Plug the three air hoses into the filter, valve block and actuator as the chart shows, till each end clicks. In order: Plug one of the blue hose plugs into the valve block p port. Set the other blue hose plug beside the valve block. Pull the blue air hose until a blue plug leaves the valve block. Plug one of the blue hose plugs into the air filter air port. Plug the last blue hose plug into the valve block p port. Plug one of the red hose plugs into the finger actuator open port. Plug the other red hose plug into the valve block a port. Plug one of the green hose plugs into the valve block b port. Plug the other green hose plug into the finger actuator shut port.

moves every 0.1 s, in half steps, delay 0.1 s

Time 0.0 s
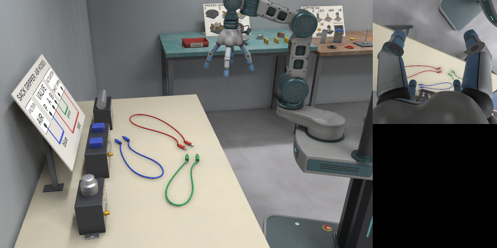C526 R544612610500600500478500402160t500407658i593500658m500593658r407500658e613567605

hold
B500500502
B501500506
B503500511
B505500517
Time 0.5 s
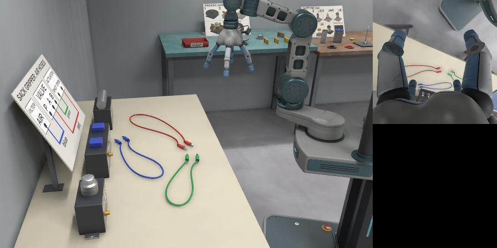C526 R543612609500600500479500402160t500407658i593500658m500593658r407500658e612567605

B506500523
B507500529
B508500534
R499500497 B510500538
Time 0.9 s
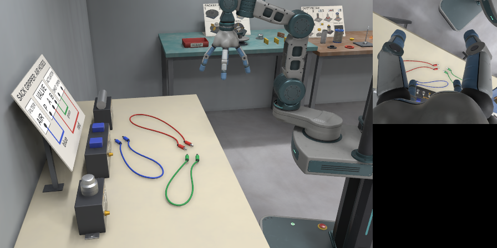C526 R537612599500600500488500401160t500407658i593500658m500593658r407500658e607567601

B512500543
B513501548
B513501553
B514501556
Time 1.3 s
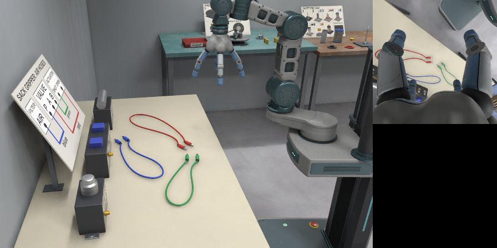C526 R530612582500600500502500400160t500407658i593500658m500593658r407500658e598567594

B516501560
B517501564
B518501568
B518501571
